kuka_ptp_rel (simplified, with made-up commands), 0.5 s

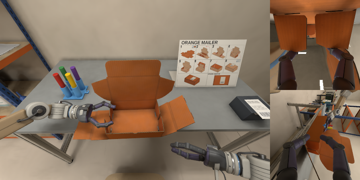R joints 40 81 -101 135 12 10 32, 241 -153 852, 34 89 -29, 6 29 95, 28, tips 0 -23 146, 0 22 146. L joints 44 47 -61 88 -36 44 -55, 382 108 866, -1 -99 -11, 100 -1 1, 67, tips 0 42 146, 0 -42 146. Torso joints 427. Base. Head 0 45. Camera 108 -1 1299, 71 0 -71, 0 -100 0

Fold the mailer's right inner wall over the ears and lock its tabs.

R: PTP_REL {A1 4.37, A2 9.41, A3 6.04, A4 -12.18, A5 -12.04, A6 17.73, A7 7.58}
R: GRIP(28.7)
L: PTP_REL {A1 0.03, A2 -0.03, A3 -0.02, A4 -0.08, A5 -0.02, A6 0.03, A7 -0.01}
L: GRIP(68.3)
L: SET_index({index_x 0.0, index_y 1.4, index_z 0.9})
